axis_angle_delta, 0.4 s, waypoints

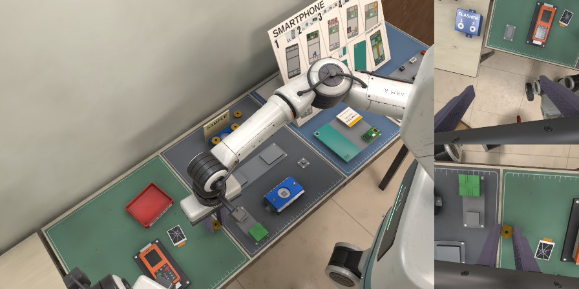R 483 92 833, 0 0 -100, 46 89 0, 24. L 421 390 1035, 0 0 -100, 0 -100 0, 128. Base. Camera 246 396 1743, 32 -47 -83, -87 -48 -6

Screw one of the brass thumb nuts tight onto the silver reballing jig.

right position: -2.4 -2.8 4.3; rotation: -0.01 0.02 1.00 20.3; gripper: 0.0
left position: 0.0 0.0 0.0
base: 0.0 0.0 0.0
